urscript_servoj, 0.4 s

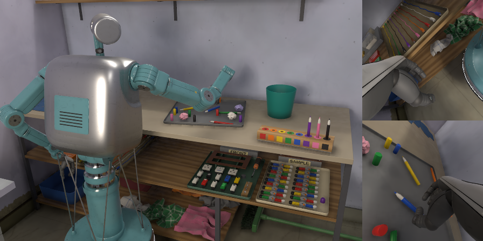R joints 61 38 -16 65 72 -90 -66, 613 -363 802, 6 -3 -100, 41 91 -1, 11, tips 18 28 107, 18 65 108, 6 43 74. L joints -44 24 -2 104 5 -23 20, 111 323 478, -26 0 -97, -97 0 26, 46, tips 15 -16 124, 21 -77 125, 4 -77 125. Torso joints 185. Base. Camera -1123 -945 1456, 84 38 -38, 40 -92 -4
servoj([1.0611, 0.6622, -0.2711, 1.1299, 1.2564, -1.5701, -1.1517]) # right
rq_move(226) # right
set_thumb([0.018, 0.028, 0.107]) # right
set_index([0.018, 0.065, 0.108]) # right
set_middle([0.006, 0.043, 0.074]) # right
servoj([-0.7734, 0.4267, -0.0380, 1.8135, 0.0884, -0.3929, 0.3431]) # left
rq_move(132) # left
set_thumb([0.015, -0.016, 0.124]) # left
set_index([0.021, -0.077, 0.125]) # left
set_middle([0.004, -0.077, 0.125]) # left
set_torso([0.185])
set_base([0.000, 0.000, 0.0000])

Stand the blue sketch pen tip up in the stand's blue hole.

servoj([1.0470, 0.6588, -0.2681, 1.1296, 1.2563, -1.5536, -1.1651]) # right
rq_move(227) # right
set_index([0.021, -0.078, 0.125]) # left
set_base([0.000, 0.000, 0.0001])
